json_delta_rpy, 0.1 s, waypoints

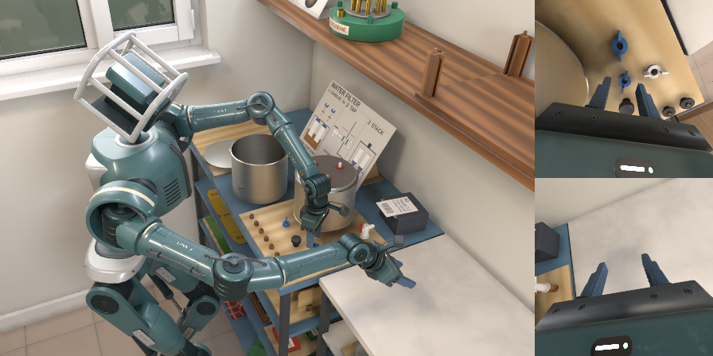R 755 -182 134, 72 25 -65, 33 -94 0, 60. L 526 34 43, 0 1 -100, -41 -91 -1, 44. Base. Camera 452 -1111 1108, -5 81 -59, 100 6 0

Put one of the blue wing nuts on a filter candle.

{"right": {"position": {"x": -0.2, "y": 0.2, "z": -0.5}, "rotation": {"roll": 0.1, "pitch": 0.1, "yaw": 0.1}}, "left": {"position": {"x": 0.0, "y": 0.0, "z": -18.0}, "rotation": {"roll": -0.2, "pitch": 0.2, "yaw": -0.9}, "grip": 0.37}, "base": {"forward": 0.2, "left": -0.3, "turn_left": 0.0}}
